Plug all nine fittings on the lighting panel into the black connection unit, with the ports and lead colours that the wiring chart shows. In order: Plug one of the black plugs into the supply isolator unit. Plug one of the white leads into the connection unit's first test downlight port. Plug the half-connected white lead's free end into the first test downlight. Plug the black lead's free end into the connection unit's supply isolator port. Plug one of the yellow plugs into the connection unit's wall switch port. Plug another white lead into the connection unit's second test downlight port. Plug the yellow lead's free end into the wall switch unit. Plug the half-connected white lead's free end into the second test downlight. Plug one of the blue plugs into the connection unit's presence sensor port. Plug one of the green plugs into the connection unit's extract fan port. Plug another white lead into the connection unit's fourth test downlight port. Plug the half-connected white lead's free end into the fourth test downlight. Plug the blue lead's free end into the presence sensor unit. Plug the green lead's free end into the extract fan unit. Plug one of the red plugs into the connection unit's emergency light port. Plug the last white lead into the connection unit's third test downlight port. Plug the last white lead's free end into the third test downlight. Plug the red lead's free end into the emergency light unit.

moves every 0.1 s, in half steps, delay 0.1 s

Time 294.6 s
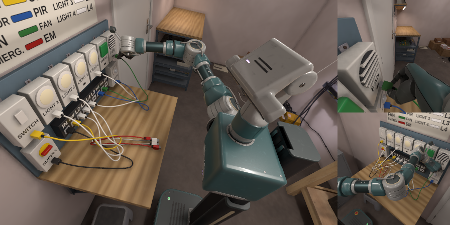C546 R443625475446580525539498592006t516533624i515562625m507545563r490543556l478542551e543585435

hold
hold
hold
hold
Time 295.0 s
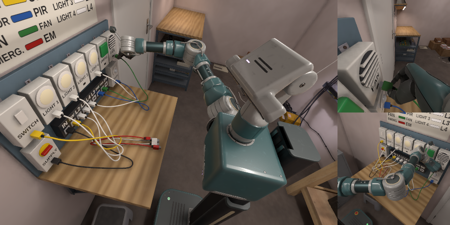C546 R443625475446580525539498592006t516533624i515562625m507545563r490543556l478542551e543585435

hold
hold
hold
hold
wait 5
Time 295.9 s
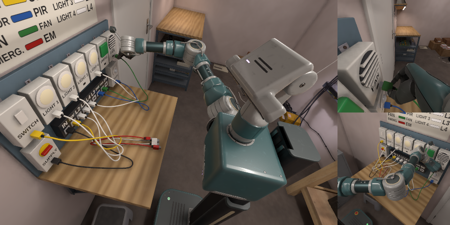C546 R443625475446580525539498592006t516533624i515562625m507545563r490543556l478542551e543585435

hold
hold
hold
hold
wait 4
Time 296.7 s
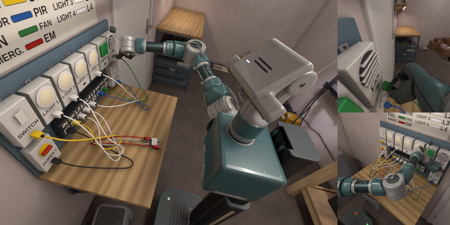C546 R443625475446580525539498592006t515533624i515562625m507545563r490543556l478542551e543585435

hold
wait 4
Rt502522492
hold
hold
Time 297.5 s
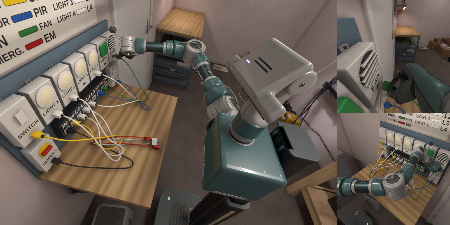C546 R443625475446580525539498592006t516533624i515562625m507545563r490543556l478542551e543585435

hold
hold
hold
hold
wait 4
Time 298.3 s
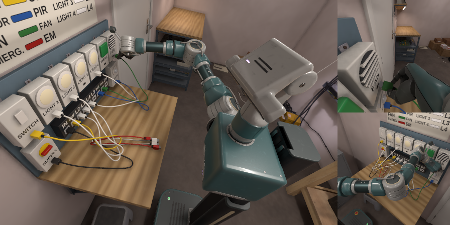C546 R443625475446580525539498592006t516532624i515562625m507545563r490543556l478542551e543585435

hold
hold
hold
hold
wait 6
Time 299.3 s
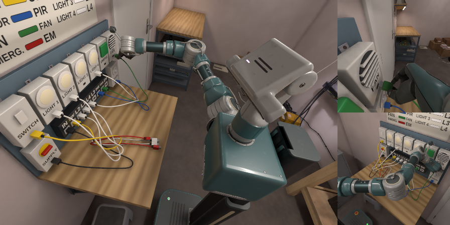C546 R443625475446580525539498592007t516532624i515562625m507545563r490543556l478542551e543585435

hold
hold
hold
hold
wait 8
